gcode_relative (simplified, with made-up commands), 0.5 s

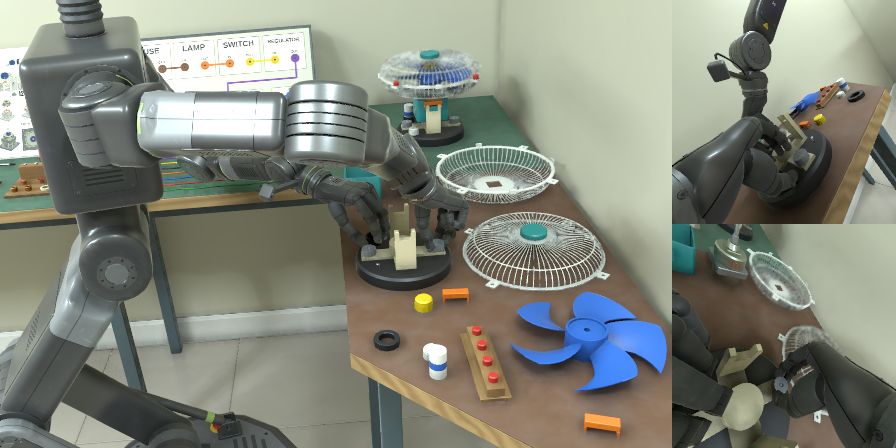R 528 -149 47, -1 0 -100, 89 46 0, 17, tips 14 31 124, 24 62 126, 6 63 125, -10 41 58, -21 41 52. L 418 -101 51, 35 -44 -82, -51 65 -57, 29, tips 15 -25 125, 24 -69 125, 6 -69 126, -10 -40 66, -21 -39 60. Camera 110 -1194 688, 19 86 -47, 96 -26 -7

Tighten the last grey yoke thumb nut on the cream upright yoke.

T1 G91 G1 X0.4 Y-0.3 Z0.1 A-0.2 B-0.1 C-43.8 S1.8
T1 M100 (thumb) -1.0 -0.3 -0.2
T1 M100 (ring) -0.6 2.5 -2.0
T1 M100 (little) -0.5 0.8 -1.6
T2 G91 G1 X-0.4 Y0.0 Z0.2 A0.0 B0.0 C0.0 S45.1
T2 M100 (thumb) -1.4 -0.4 0.0
